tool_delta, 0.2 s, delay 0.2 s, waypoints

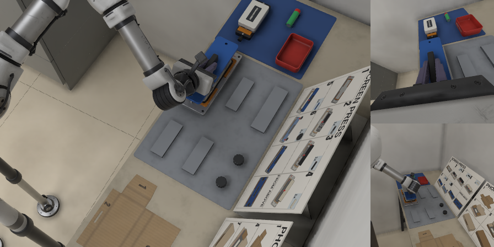R -2 1196 753, 44 54 71, 85 0 -53, 16. Base. Camera 1278, -5 90 43, 100 6 0

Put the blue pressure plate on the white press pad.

R492498505500499500493 B500500500
